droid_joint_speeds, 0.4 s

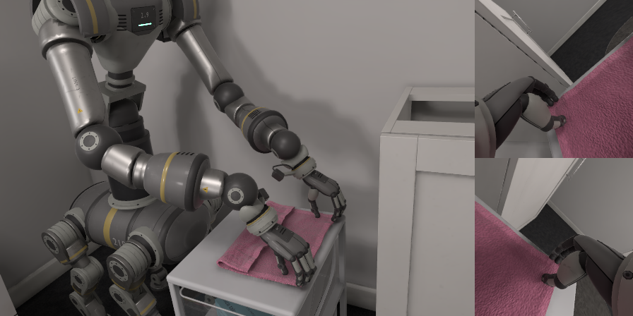R joints 52 24 -40 61 24 -41 24, 718 -219 638, 1 0 -100, 100 5 1, 28, tips 13 19 105, 17 60 106, 3 60 105, -11 60 102, -24 61 92. L joints 51 -1 -39 57 -9 -53 46, 699 10 638, 1 0 -100, -100 -5 -1, 28, tips 13 -19 104, 17 -60 105, 3 -59 105, -10 -60 102, -23 -62 92. Torso joints 186. Camera 1005 -783 1152, -53 76 -37, 84 53 -12

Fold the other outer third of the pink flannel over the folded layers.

[0.01, -0.02, -0.01, -0.07, 0.01, 0.04, -0.02, 0.66, 0.000, 0.000, 0.000, 0.000, -0.004, 0.000, 0.000, 0.000, 0.000, 0.000, 0.000, 0.000, 0.000, -0.003, 0.000, 0.01, -0.01, 0.00, -0.05, -0.01, 0.04, 0.01, 0.65, -0.002, -0.002, 0.000, 0.000, 0.000, 0.000, 0.000, 0.000, 0.000, 0.000, 0.000, 0.000, 0.000, 0.000, 0.000, -0.001]
